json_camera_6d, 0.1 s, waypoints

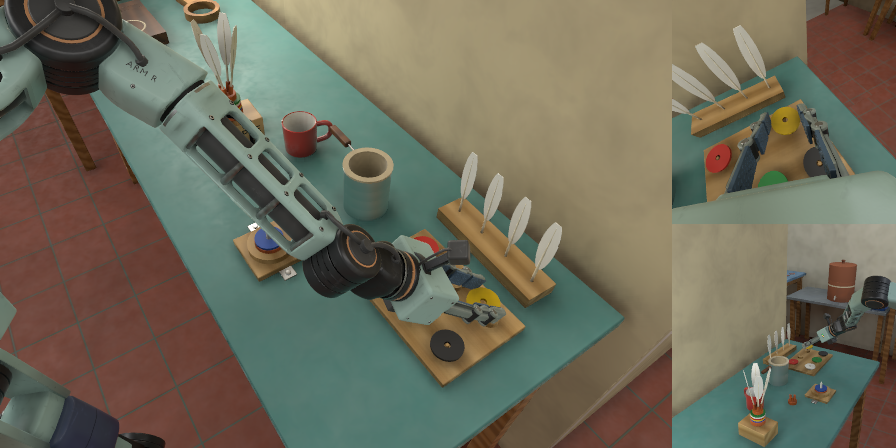R 214 108 730, 74 24 63, 30 72 -63, 48. Base. Camera 693, 0 -66 -75
{"arm": {"position": [0.214, 0.108, 0.730], "rotation": [0.598, -0.656, -0.461, 0.303, 0.718, -0.627], "gripper": 0.048}, "base": [0.000, 0.000, 0.000]}

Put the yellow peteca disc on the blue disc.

{"arm": {"position": [0.170, 0.082, 0.727], "rotation": [0.587, -0.688, -0.427, 0.369, 0.697, -0.615], "gripper": 0.044}, "base": [0.000, 0.000, 0.000]}
